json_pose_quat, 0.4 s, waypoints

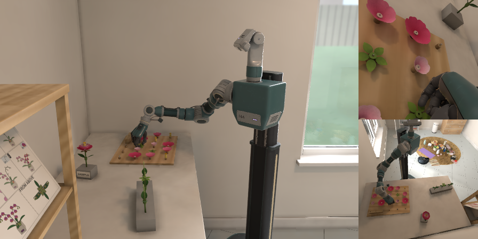R 270 -628 22, -9 -14 -99, 97 21 -12, 10, tips 18 29 106, 18 65 108, 6 44 74, -10 40 66, -21 39 59. Base. Camera 1376 856 727, -67 -69 -28, -72 69 0
{"arm": {"position": [0.270, -0.628, 0.022], "rotation": [0.009, 0.624, 0.777, -0.082], "gripper": 0.010, "thumb": [0.018, 0.029, 0.106], "index": [0.018, 0.065, 0.108], "middle": [0.006, 0.044, 0.074], "ring": [-0.010, 0.040, 0.066], "little": [-0.021, 0.039, 0.059]}, "base": [0.000, 0.000, 0.000]}

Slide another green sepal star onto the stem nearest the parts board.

{"arm": {"position": [0.269, -0.629, 0.021], "rotation": [0.010, 0.625, 0.776, -0.082], "gripper": 0.011, "ring": [-0.010, 0.040, 0.065]}, "base": [0.000, 0.000, 0.001]}
